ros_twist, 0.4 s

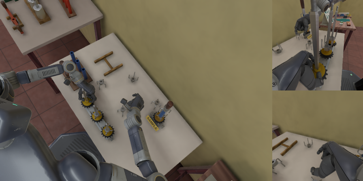R 509 -113 865, 12 59 -80, 98 -19 0, 32, tips 15 14 124, 15 79 126, 7 44 75, -10 40 67, -21 39 60. L 347 82 810, -50 -27 -82, -47 88 -1, 14, tips 17 -26 107, 17 -65 109, 7 -45 62, -10 -43 56, -22 -42 51. Base. Camera 148 -294 1946, 36 16 -92, 60 -79 10

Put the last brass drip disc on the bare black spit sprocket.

right_twist: {linear: {x: 0.197, y: 0.063, z: -0.045}, angular: {x: 0.29, y: -0.07, z: -0.25}}
right_gripper: {position: 0.032}
right_thumb: {thumb_x: 0.000, thumb_y: 0.000, thumb_z: 0.000}
right_index: {index_x: 0.000, index_y: 0.000, index_z: 0.000}
right_middle: {middle_x: 0.000, middle_y: 0.000, middle_z: 0.000}
right_ring: {ring_x: 0.000, ring_y: 0.000, ring_z: 0.000}
right_little: {little_x: 0.000, little_y: 0.000, little_z: 0.000}
left_twist: {linear: {x: 0.031, y: 0.016, z: 0.017}, angular: {x: 0.00, y: 0.00, z: 0.00}}
left_gripper: {position: 0.029}
left_thumb: {thumb_x: -0.004, thumb_y: 0.026, thumb_z: 0.001}
left_index: {index_x: -0.003, index_y: -0.021, index_z: -0.002}
left_middle: {middle_x: 0.000, middle_y: 0.001, middle_z: 0.013}
left_ring: {ring_x: 0.000, ring_y: 0.005, ring_z: 0.014}
left_little: {little_x: 0.000, little_y: 0.003, little_z: 0.010}
cmd_vel: {linear: {x: 0.000, y: 0.000}, angular: {z: 0.000}}
